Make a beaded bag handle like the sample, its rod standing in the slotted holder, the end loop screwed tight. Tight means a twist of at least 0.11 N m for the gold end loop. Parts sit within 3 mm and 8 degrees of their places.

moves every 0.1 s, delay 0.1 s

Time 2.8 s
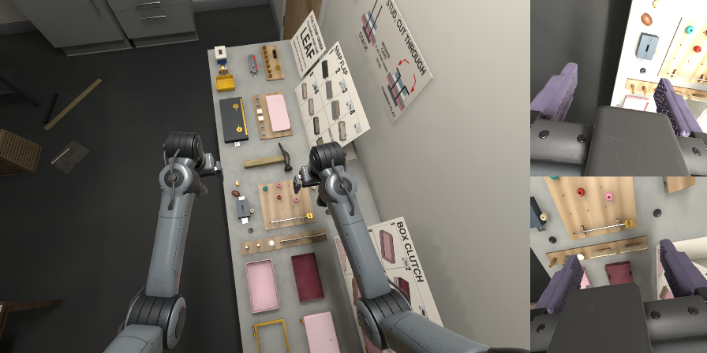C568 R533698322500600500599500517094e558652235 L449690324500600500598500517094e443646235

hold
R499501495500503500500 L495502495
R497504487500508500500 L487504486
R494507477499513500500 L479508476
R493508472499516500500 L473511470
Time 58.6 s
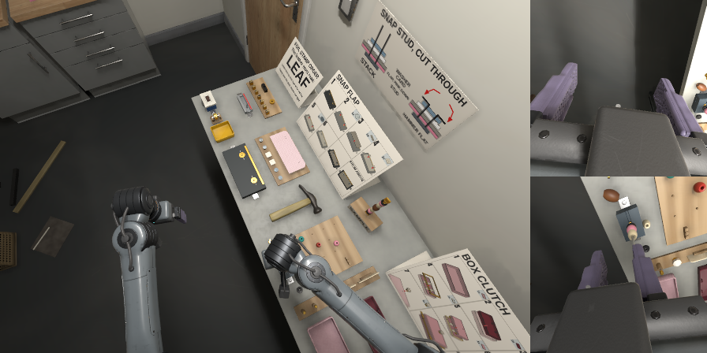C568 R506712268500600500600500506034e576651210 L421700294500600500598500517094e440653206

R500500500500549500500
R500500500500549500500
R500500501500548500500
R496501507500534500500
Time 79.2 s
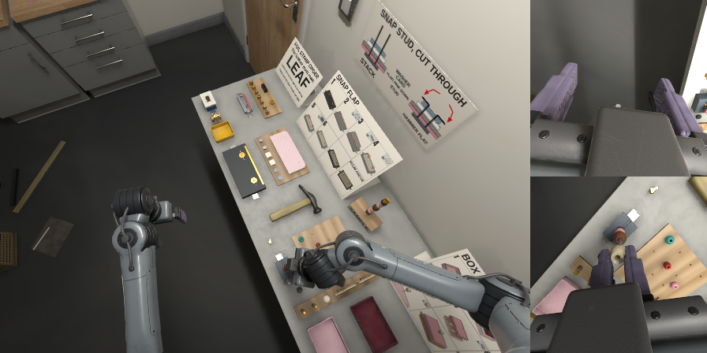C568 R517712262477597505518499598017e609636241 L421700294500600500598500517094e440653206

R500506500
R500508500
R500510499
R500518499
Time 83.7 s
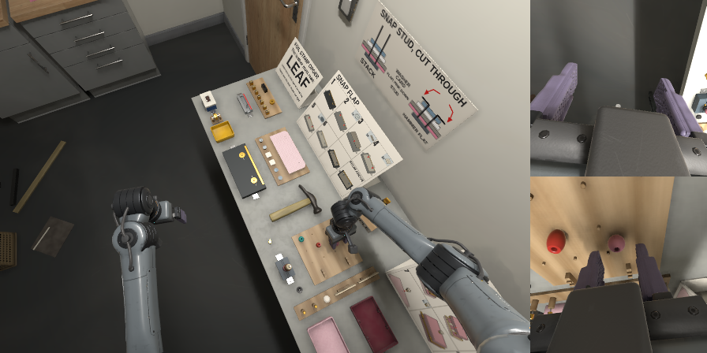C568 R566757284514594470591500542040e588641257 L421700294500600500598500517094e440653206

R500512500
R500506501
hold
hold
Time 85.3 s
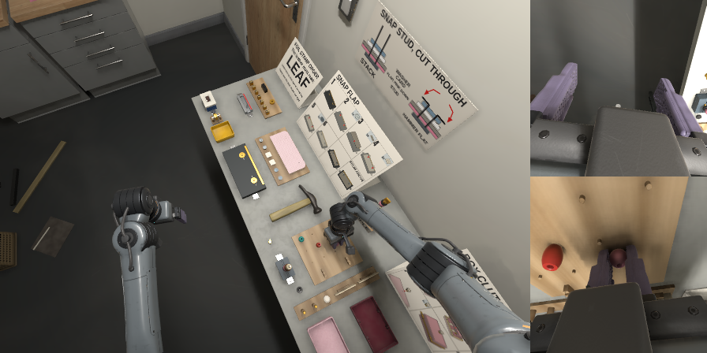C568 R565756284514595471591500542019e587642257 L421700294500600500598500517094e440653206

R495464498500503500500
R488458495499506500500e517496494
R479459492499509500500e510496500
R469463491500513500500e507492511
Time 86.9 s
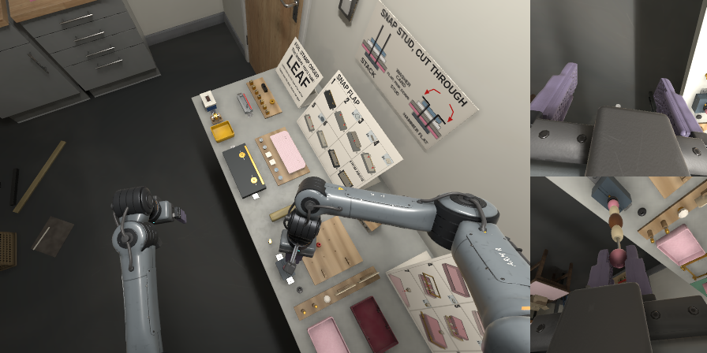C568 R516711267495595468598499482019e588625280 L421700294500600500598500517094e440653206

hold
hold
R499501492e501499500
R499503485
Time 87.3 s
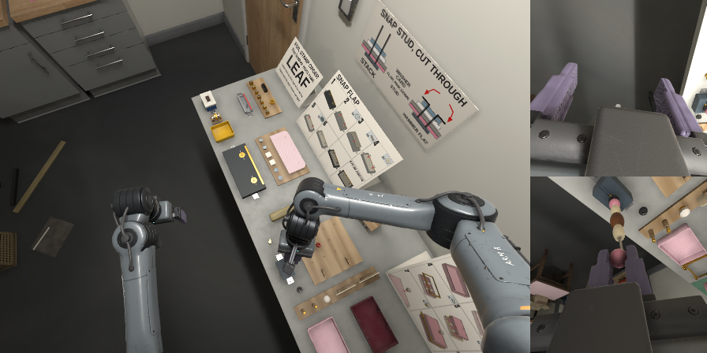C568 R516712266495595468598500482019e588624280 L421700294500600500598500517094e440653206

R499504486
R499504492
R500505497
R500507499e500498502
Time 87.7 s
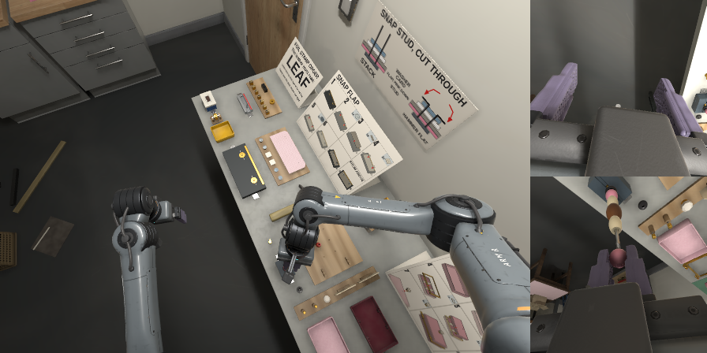C568 R516714262495595468598500482019e588626279 L421700294500600500598500517094e440653206

R500508499e499498503
R500508501
R500511500
R500513500500500500521
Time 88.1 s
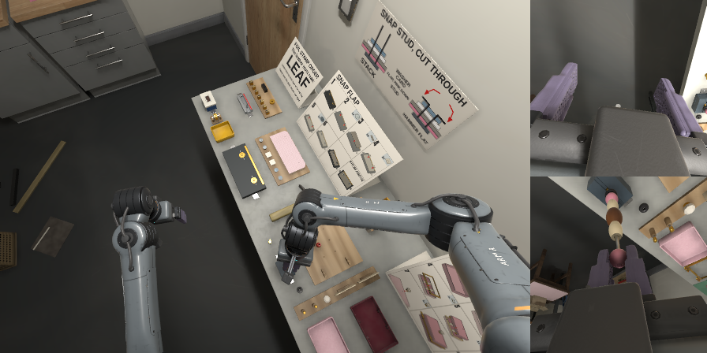C568 R516718262495595468598499482019e587626279 L421700294500600500598500517094e440653206

R500512500
R500510500
R500506500
hold
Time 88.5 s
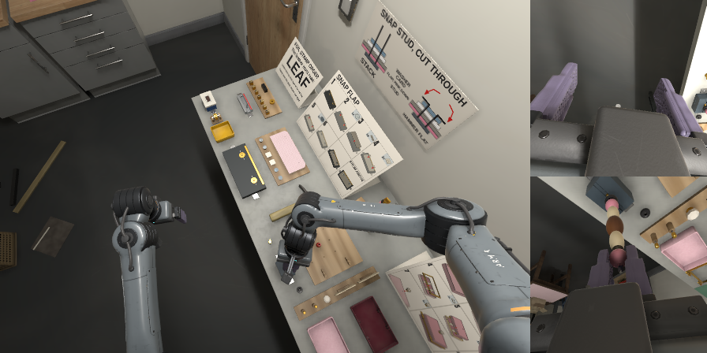C568 R516722262495595468598499482038e586627278 L421700294500600500598500517094e440653206

hold
hold
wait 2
R500486500
R501473498
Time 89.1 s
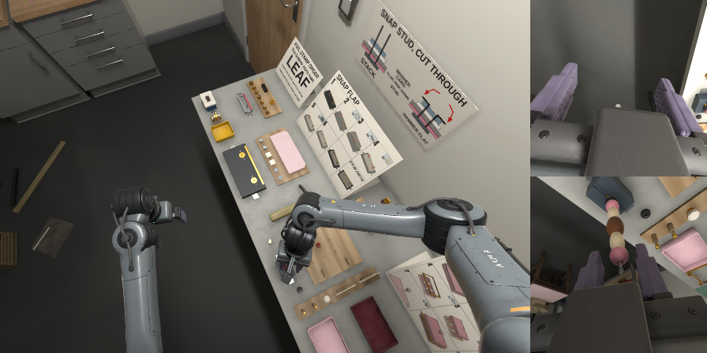C568 R516719262495595468598500482040e587627278 L421700294500600500598500517094e440653206

R507470488501498500500e514503489
R515476476501495500500e519517471
R520497469503490500500e516515474
R521521469506485499500e510509482
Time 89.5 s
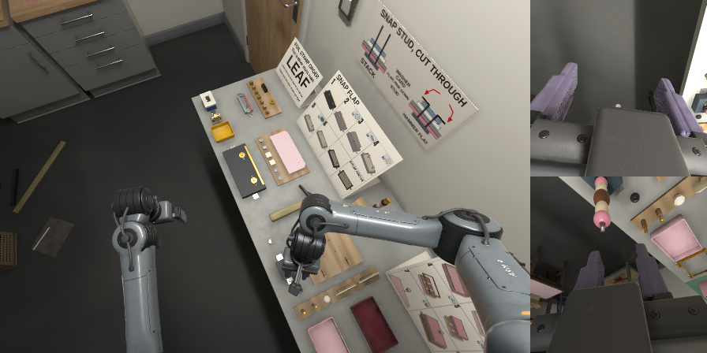C568 R521711253497596471600500491040e594630271 L421700294500600500598500517094e440653206

R519534472506483499500
R517540475506483500500
R515542478506483501500
R514542480506483501500
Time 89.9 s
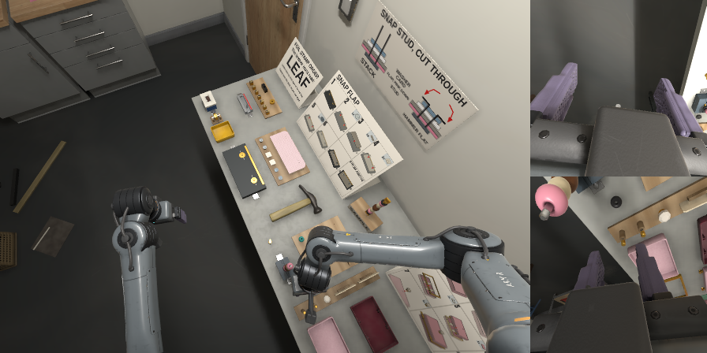C568 R529728242504598480599500517040e596634263 L421700294500600500598500517094e440653206

R506543491506484502500e496506493
R497544503506485502500e486507501
R492536511505488502500e483507503
R492525511503492502500e485505503
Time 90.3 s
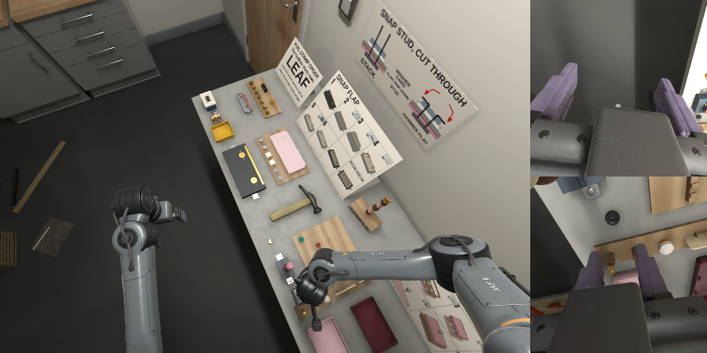C568 R529747241505599489592499539040e591638261 L421700294500600500598500517094e440653206

R496512507502496501500
R499503502
hold
hold
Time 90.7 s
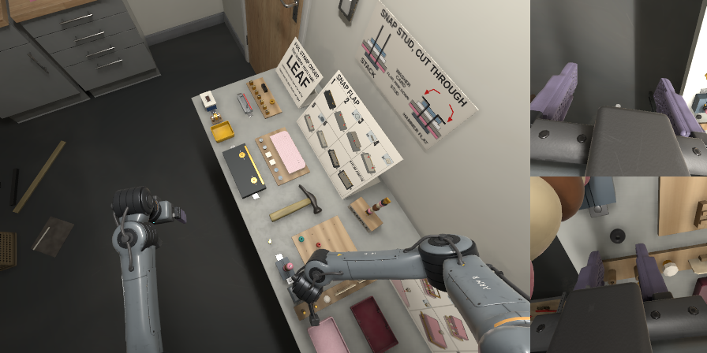C568 R528750243505599491591499542040e589638262 L421700294500600500598500517094e440653206

R500513501
R500526501
R499525500
R499518500
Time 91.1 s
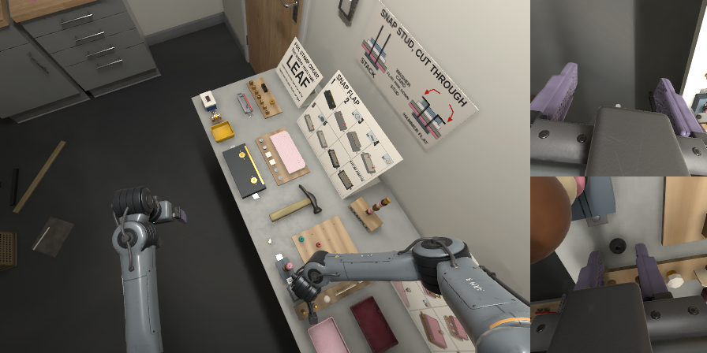C568 R528759244505599491591499542040e585641260 L421700294500600500598500517094e440653206

R500512501
R500508500
R500504500
hold
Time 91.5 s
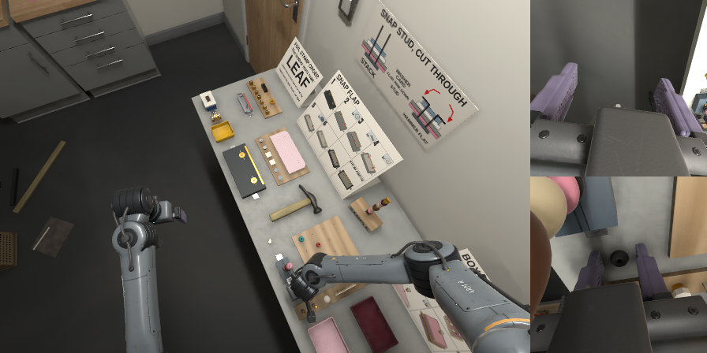C568 R528762244505599491591499542040e583642259 L421700294500600500598500517094e440653206

R500500500
R500500500500500500460
hold
R500501500
hold
R502500500
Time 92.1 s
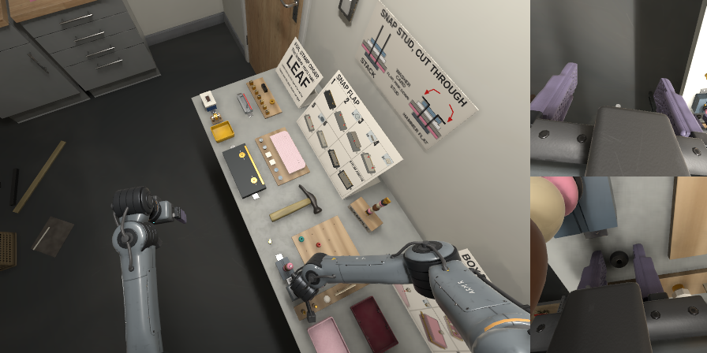C568 R528762244505599491591500542021e583642259 L421700294500600500598500517094e440653206

hold
hold
hold
R499486500e506495506
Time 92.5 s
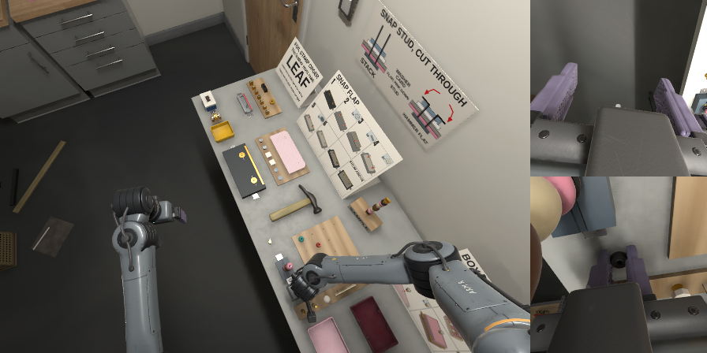C568 R528762244505599491591499542020e583642259 L421700294500600500598500517094e440653206

R499471500e515490509
R501459501500501500500e521488508
R500451501e522487507
R499447502499501500500e519488506
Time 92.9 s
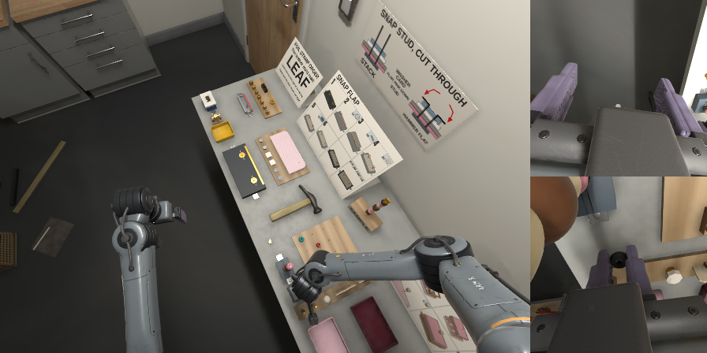C568 R528748243504599491591500541020e591637262 L421700294500600500598500517094e440653206

R498446503499502500500e513490506
R498447505500502499500e506492508
R496449508500502499500e498493513
R490454516500502499500e486488527
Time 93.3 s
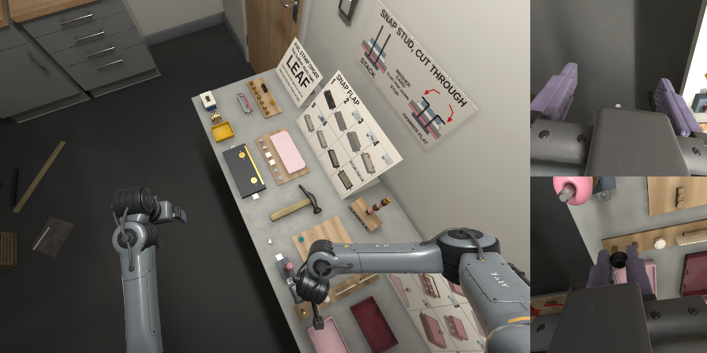C568 R527724245504599490592500539020e595633266 L421700294500600500598500517094e440653206

R485464526500503499500e476479541
R479480536500503499500e471474544
R476495541499503499500e470474538
R479502535e477483524
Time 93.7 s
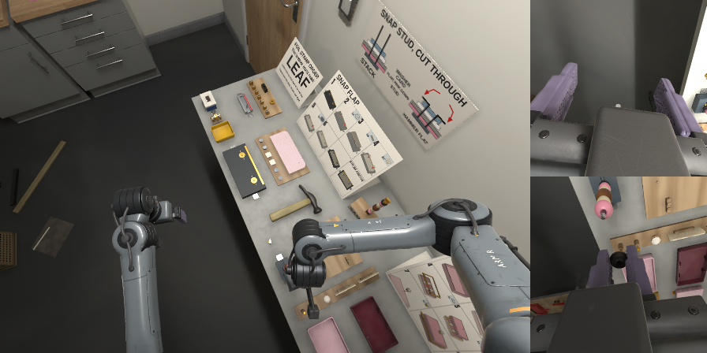C568 R518712260504599490594499534020e583623284 L421700294500600500598500517094e440653206

R485502525e486493511
R493502512
hold
R499500500
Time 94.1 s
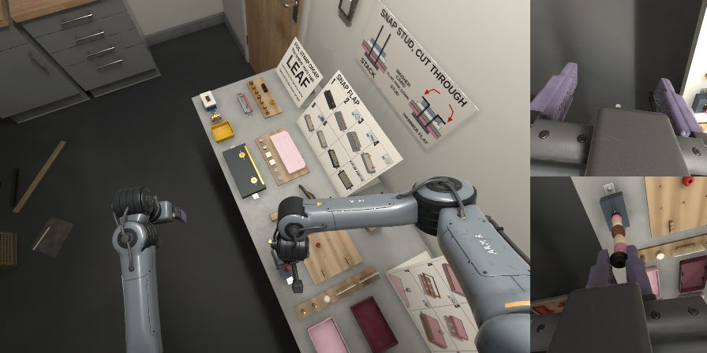C568 R514713267504599490594500534020e580621286 L421700294500600500598500517094e440653206

hold
R500500499
R504501494
R506502489
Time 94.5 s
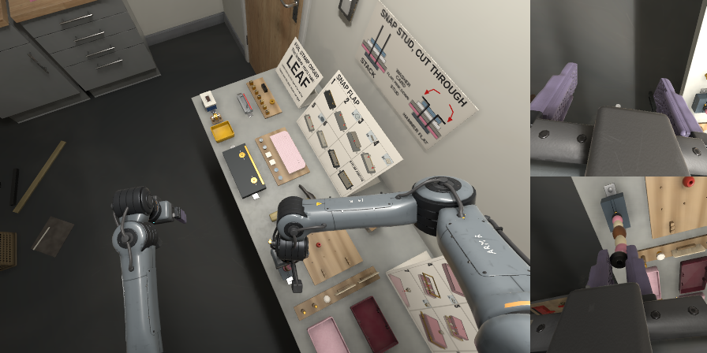C568 R514713266504599490594500534020e580621286 L421700294500600500598500517094e440653206

R505503490
R503505494
R502506497
R501506499
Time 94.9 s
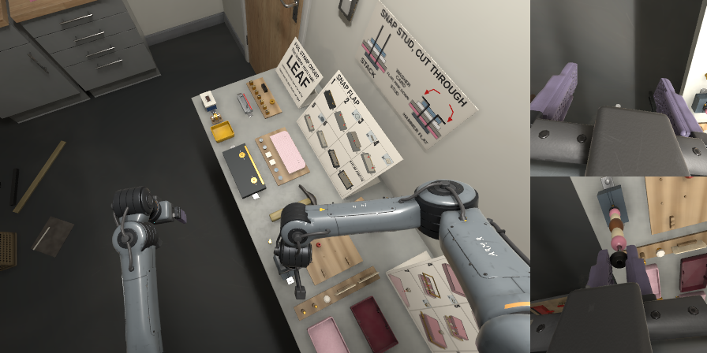C568 R516714263504599490594500534020e581622284 L421700294500600500598500517094e440653206

R500506500
R500506500
R500505500
R499504500500500500520
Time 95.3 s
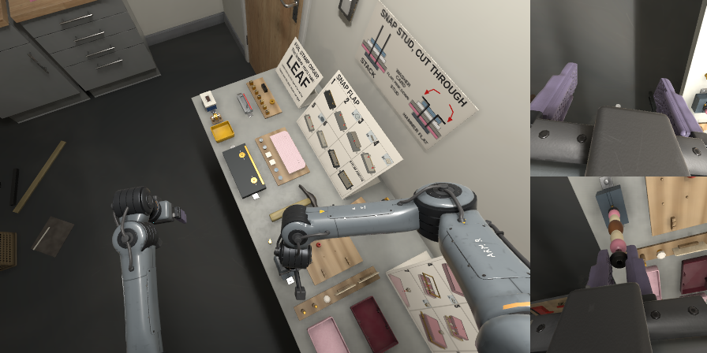C568 R516717263504599490594500534020e581623284 L421700294500600500598500517094e440653206

R499503500
hold
hold
R500500500
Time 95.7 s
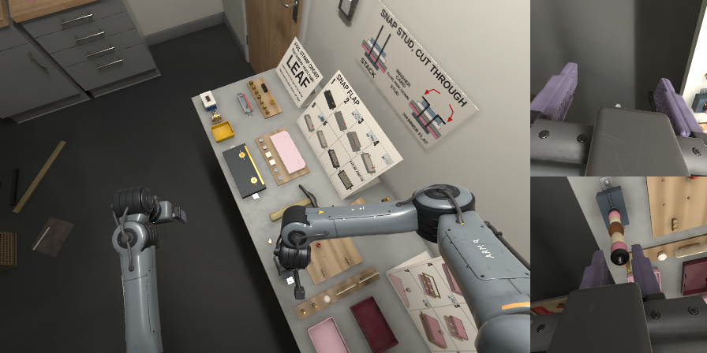C568 R516718263504599490594499534040e581624284 L421700294500600500598500517094e440653206

hold
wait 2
R500489501
R498478503500501501500
R490478516501503501500e492483516
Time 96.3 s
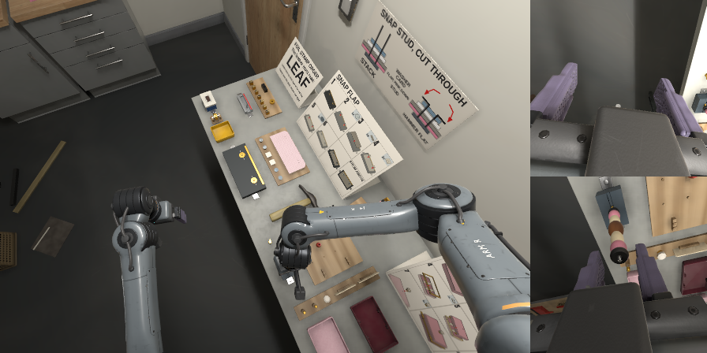C568 R516715263504599490594500534040e582622285 L421700294500600500598500517094e440653206

R483487528502504500500e482480520
R481506531502508500500e482493510
R483526526503512501490e487511495
R487538520503513501500e490519488
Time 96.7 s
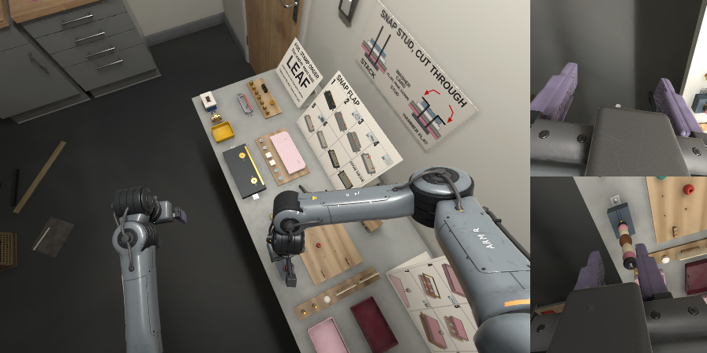C568 R509713274502600492597500524040e575619289 L421700294500600500598500517094e440653206

R489542517504514501500e488518487
R490544516505514501500
R491544514504513500500
R493544512503509500500
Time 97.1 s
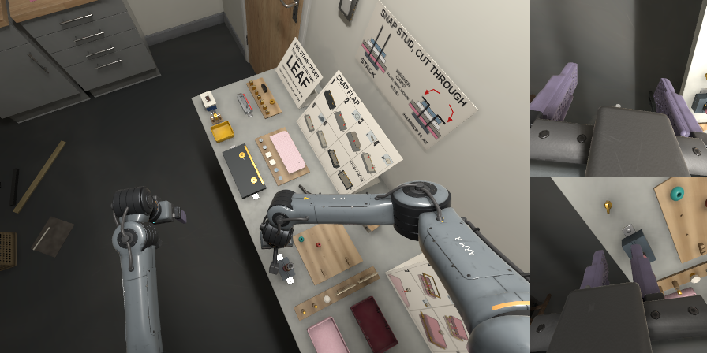C568 R504732282501600498600500503030e568628283 L421700294500600500598500517094e440653206

R493542511502505501500
R496534507e480509491
R498523505
R499511503501500500500
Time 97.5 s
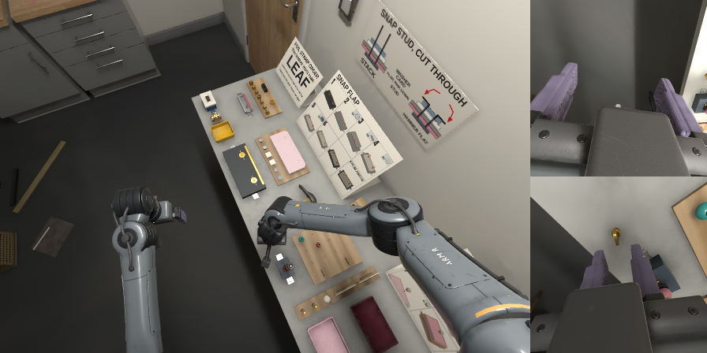C568 R501748286500600499600500497030e559632278 L421700294500600500598500517094e440653206

hold
R500500500
hold
R500501500
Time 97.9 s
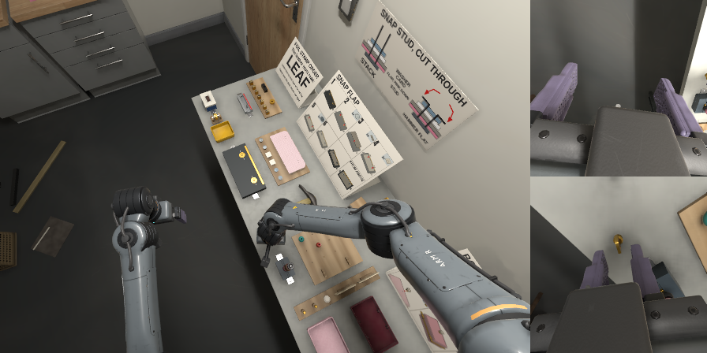C568 R501750287500600500600500496030e558632278 L421700294500600500598500517094e440653206

R500508500500498500500
R500515500500496500500
R499517499500497500500
R500515499500498500500
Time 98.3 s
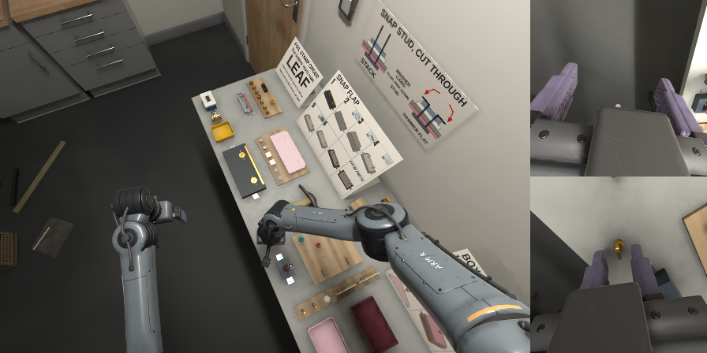C568 R501756287500600500600500500030e555634275 L421700294500600500598500517094e440653206

R500512500
R500510501
R500506500
hold
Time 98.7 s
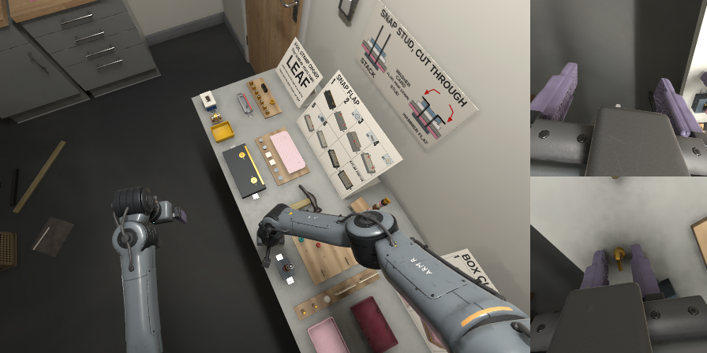C568 R501760286500600500600500501030e551636273 L421700294500600500598500517094e440653206

hold
R500500500500500500470
hold
hold
hold
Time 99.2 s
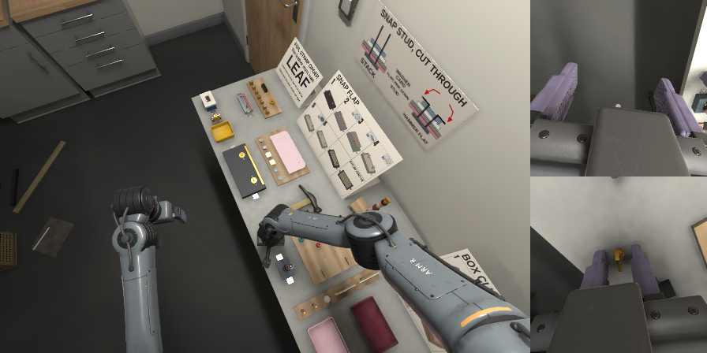C568 R501760286500600500600500501028e551636273 L421700294500600500598500517094e440653206

hold
R500501500
hold
hold
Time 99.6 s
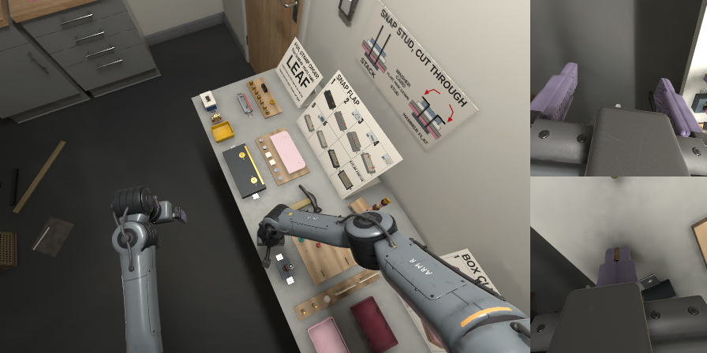C568 R501760286500600500600500501004e551636273 L421700294500600500598500517094e440653206

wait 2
R499494503500495500500
R497486506500490500500
R495479510500486500500
R495476510500483500500e502484519
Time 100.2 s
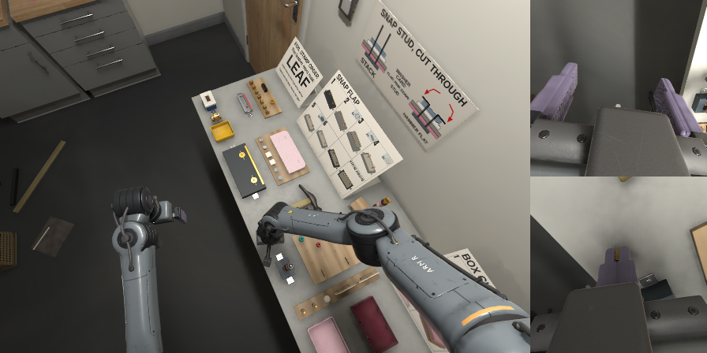C568 R500756288500600500599500512004e553633277 L421700294500600500598500517094e440653206

R495475509500481500500
R496476508500481500500
R499478502499482499500
R502480496500482499500
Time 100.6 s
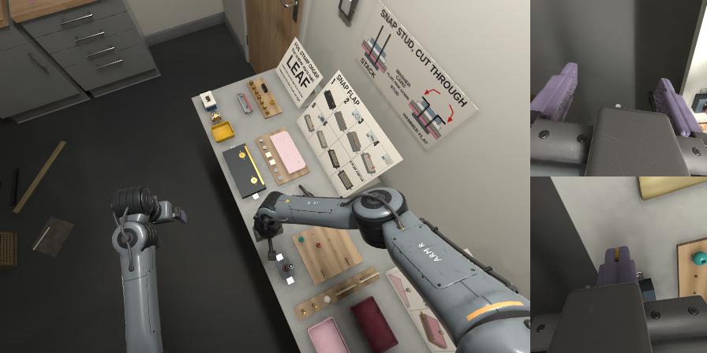C568 R498744292500600500590500543004e554625284 L421700294500600500598500517094e440653206

R503482492500481500500
R505483490499481500500
R505482490500482500500e508485512
R506482490500482500500e506484512
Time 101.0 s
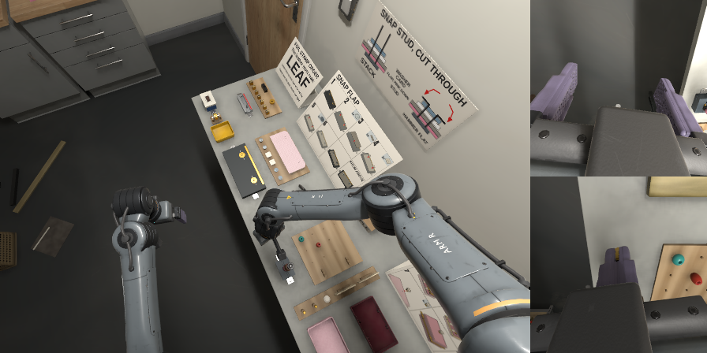C568 R500737288500600500577500564004e559620290 L421700294500600500598500517094e440653206

R505482490499481500500
R505482490499481500500
R505483491500482500500
R505483491500482500500
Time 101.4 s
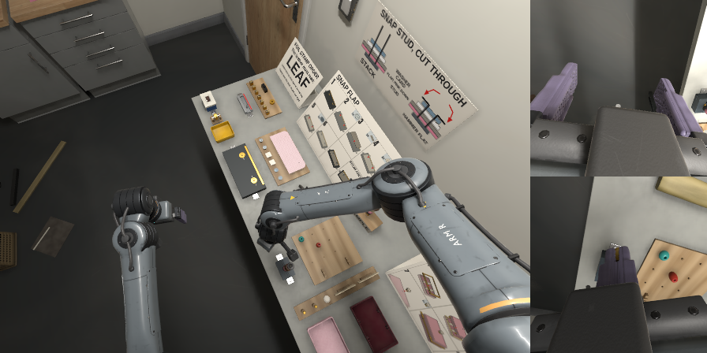C568 R502729284500600500555500584004e562614294 L421700294500600500598500517094e440653206

R505482490500481500500
R505482490500481500500
R505482490500482499500e499485509
R505482490500482499500e498484509
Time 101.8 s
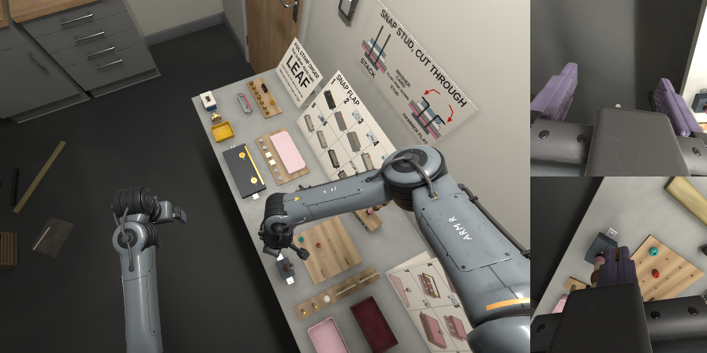C568 R504720280500600500528500596004e563607298 L421700294500600500598500517094e440653206

R504482491500482500500e500485507
R505483490500482500500e501486506
R506484489500481500500e501486506
R507486486499481500500
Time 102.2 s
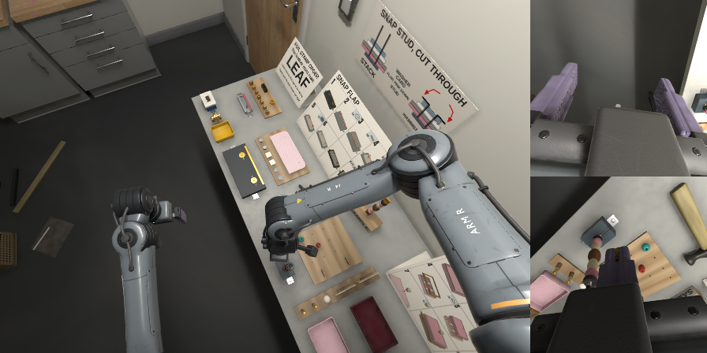C568 R507712275500600501500499600004e563601300 L421700294500600500598500517094e440653206

R510491480499482500500
R513496474500483500500
R513501475500486500500
R509503481500490499500
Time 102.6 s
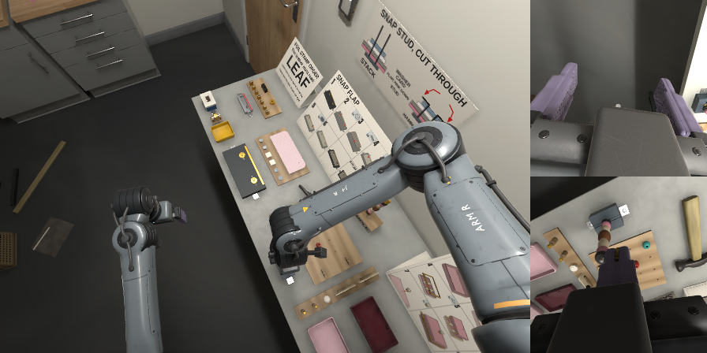C568 R511709266500600500473500596004e564600301 L421700294500600500598500517094e440653206

R505502490500495499500
R501500496
hold
hold
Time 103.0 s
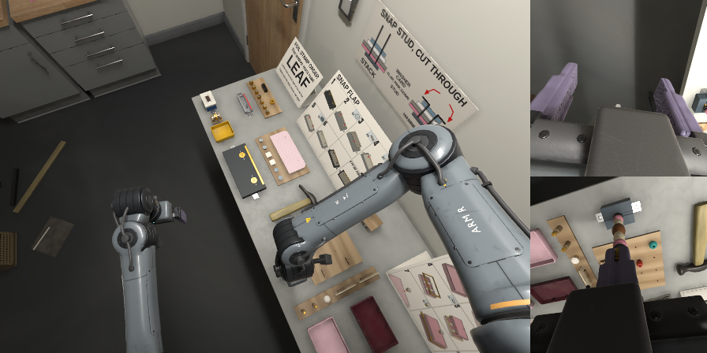C568 R513710262501600500466500594004e564601300 L421700294500600500598500517094e440653206

hold
Re511510495
Re523523488
Re526528484
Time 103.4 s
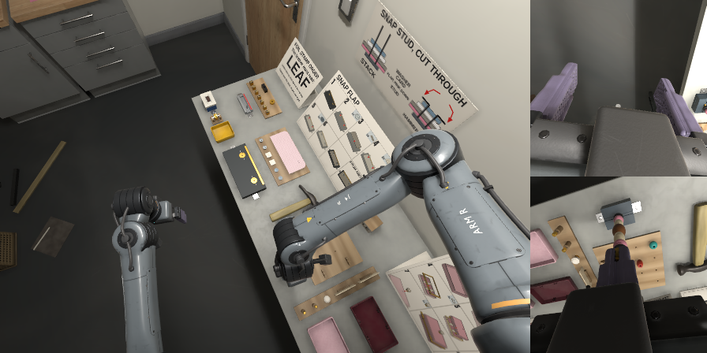C568 R513710262500600500466500594004e569606298 L421700294500600500598500517094e440653206

Re524528482
Re521527480
Re519526479
Re517526477
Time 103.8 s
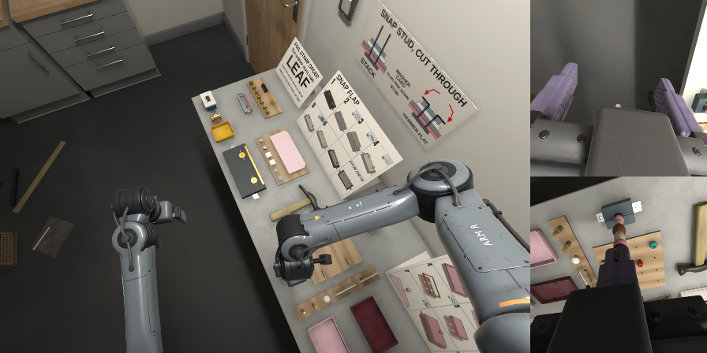C568 R513710262500600500466500594004e578618289 L421700294500600500598500517094e440653206

Re514525476
Re512524475
Re510524473
Re507520477
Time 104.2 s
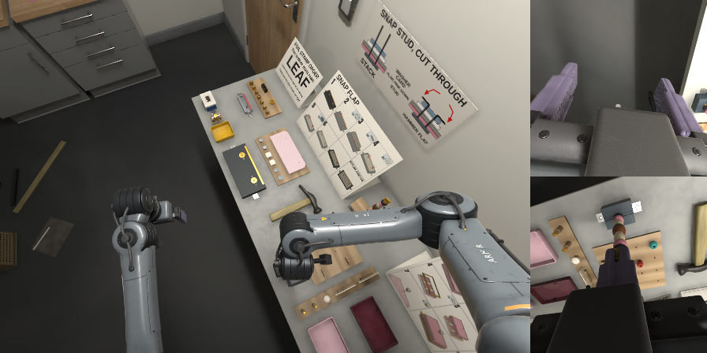C568 R513710262500600500466500594004e584629278 L421700294500600500598500517094e440653206

hold
hold
hold
R504503502
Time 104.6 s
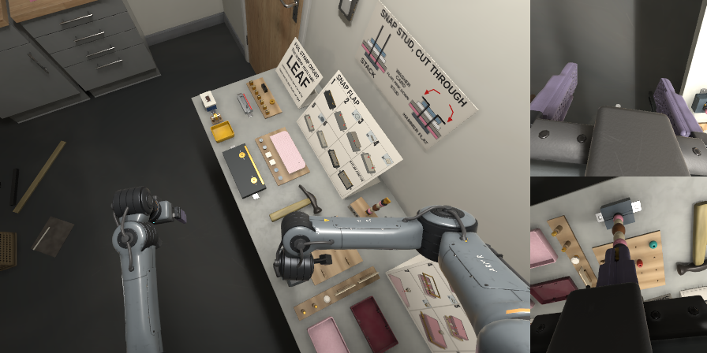C568 R513710262500600500466500594004e584631275 L421700294500600500598500517094e440653206

R508505503e510494503
R508505502e509492505
R504505502e505494505
R501504501e502496505
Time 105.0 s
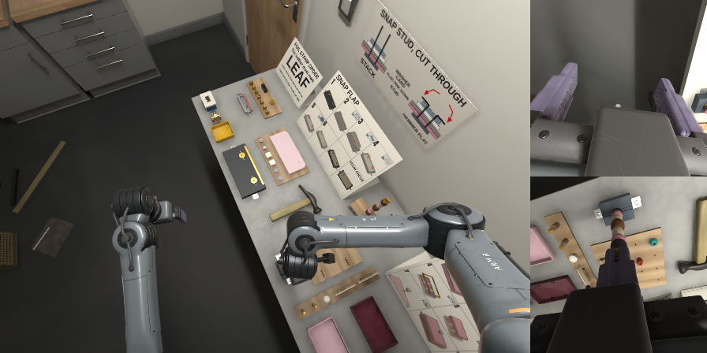C568 R516712263501600500467500594004e587629276 L421700294500600500598500517094e440653206

R500503500e500496505
R500503500e499495506
R500502500e499495506
R499502500e500498503
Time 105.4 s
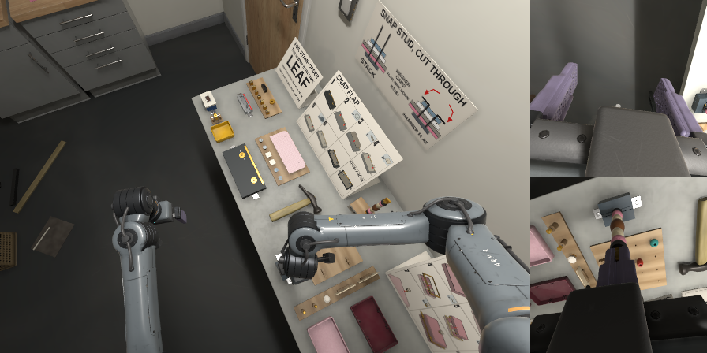C568 R516714263500600500466500594004e586627279 L421700294500600500598500517094e440653206

R500502500
hold
hold
R497501498e497499503
R494501497500503500500e492498506
